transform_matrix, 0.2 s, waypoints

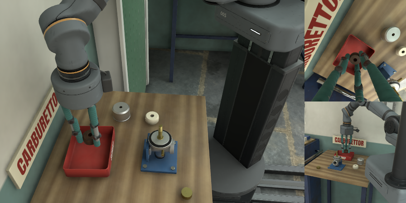R 682 78 63, 0 0 -100, -75 -66 0, 37. Base. Camera 808 556 619, -40 -61 -68, -83 55 0
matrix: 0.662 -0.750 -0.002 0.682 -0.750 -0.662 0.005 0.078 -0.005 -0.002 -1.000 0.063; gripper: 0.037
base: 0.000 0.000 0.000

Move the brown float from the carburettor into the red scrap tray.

matrix: 0.661 -0.750 0.002 0.683 -0.750 -0.661 0.005 0.078 -0.002 -0.004 -1.000 0.063; gripper: 0.034
